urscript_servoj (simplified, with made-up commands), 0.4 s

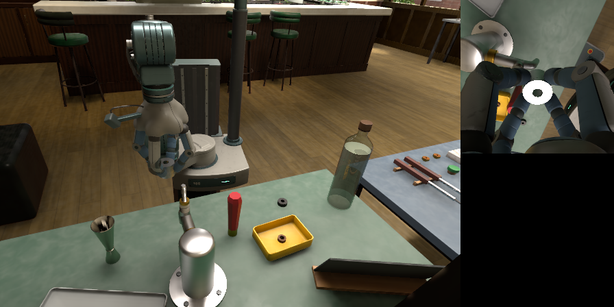R joints 51 -58 -4 83 0 101 -156, 455 -98 1185, 0 0 -100, -95 30 0, 32, tips 0 -25 157, 26 0 157, 0 26 158, -25 0 157. Torso joints 582. Base. Camera 987 -54 1556, -82 16 -55, 17 98 4
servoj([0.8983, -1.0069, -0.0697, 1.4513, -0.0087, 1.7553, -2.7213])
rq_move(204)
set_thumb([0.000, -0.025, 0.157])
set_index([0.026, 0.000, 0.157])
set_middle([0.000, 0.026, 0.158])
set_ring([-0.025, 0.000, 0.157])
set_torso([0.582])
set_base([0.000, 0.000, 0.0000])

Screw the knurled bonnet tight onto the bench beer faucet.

servoj([0.7954, -0.9779, 0.0303, 1.3369, -0.0120, 1.7782, -2.7011])
rq_move(228)
set_thumb([0.000, -0.015, 0.152])
set_index([0.010, 0.000, 0.150])
set_middle([0.000, 0.008, 0.150])
set_ring([-0.007, 0.000, 0.150])
set_base([0.000, 0.000, 0.0002])
